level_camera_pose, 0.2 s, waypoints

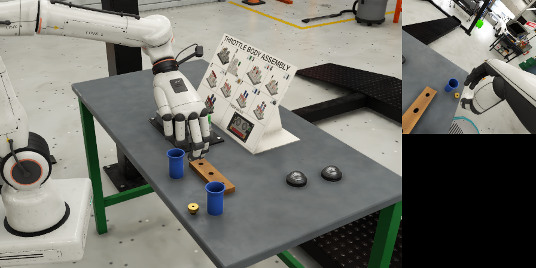R -28 589 1017, 2 100 -2, 46 -2 -89, 40, tips 21 36 177, 34 97 178, 9 97 178, -14 57 94, -30 55 84. Base. Camera 764, 0 48 88, 100 0 0
R493647504502600498546498411040t500500500i500500500m500500500r500500500l500500500 B500500500

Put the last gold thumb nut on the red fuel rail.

R493655497501600497533497406040m500500501
